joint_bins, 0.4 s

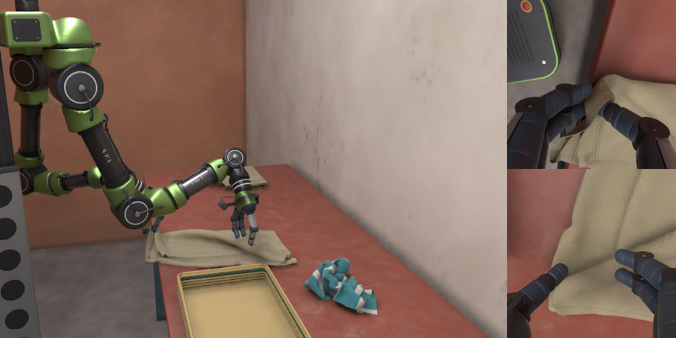R joints 4 13 98 -42 -106 -104, 529 -326 885, 0 -1 -100, 8 100 0, 49, tips 0 -34 146, 12 33 146, -12 33 147. L joints -52 -18 122 -30 -63 -134, 345 -23 844, 15 -11 -98, 97 -19 17, 0, tips 0 5 142, 12 -8 145, -12 -8 145. Torso joints 634. Base. Camera -295 -1588 1539, 54 80 -28, 83 -56 0

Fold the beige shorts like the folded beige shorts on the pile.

119 123 133 125 109 148 100 128 128 128 128 128 128 128 128 128 128 128 128 128 128 128 0 128 128 128 128 128 128 128 128 128 128 128 128 128
